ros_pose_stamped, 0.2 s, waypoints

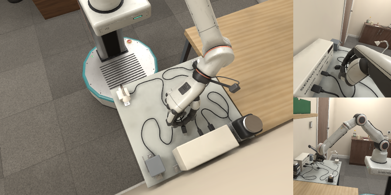R 736 44 845, 43 -5 -90, -10 -100 0, 0, tips 25 64 154, 25 84 156, 9 63 90, -14 61 81, -31 59 73. Base. Camera 828 -164 1537, -34 17 -92, 45 89 0
pose: {position: {x: 0.7364, y: 0.0443, z: 0.8450}, orientation: {x: 0.974, y: -0.048, z: 0.223, w: 0.013}}
gripper: {position: 0.0000}
thumb: {thumb_x: 0.0249, thumb_y: 0.0637, thumb_z: 0.1538}
index: {index_x: 0.0254, index_y: 0.0844, index_z: 0.1559}
middle: {middle_x: 0.0089, middle_y: 0.0633, middle_z: 0.0903}
ring: {ring_x: -0.0141, ring_y: 0.0608, ring_z: 0.0806}
little: {little_x: -0.0307, little_y: 0.0587, little_z: 0.0734}
base: {forward: 0.0000, left: 0.0000, turn_left: 0.000}

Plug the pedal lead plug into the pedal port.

pose: {position: {x: 0.7413, y: 0.0436, z: 0.8400}, orientation: {x: 0.973, y: -0.047, z: 0.226, w: 0.011}}
gripper: {position: 0.0002}
thumb: {thumb_x: 0.0259, thumb_y: 0.0717, thumb_z: 0.1498}
index: {index_x: 0.0264, index_y: 0.0775, index_z: 0.1529}
middle: {middle_x: 0.0089, middle_y: 0.0642, middle_z: 0.0890}
ring: {ring_x: -0.0142, ring_y: 0.0612, ring_z: 0.0797}
little: {little_x: -0.0310, little_y: 0.0588, little_z: 0.0729}
base: {forward: 0.0000, left: 0.0001, turn_left: 0.000}
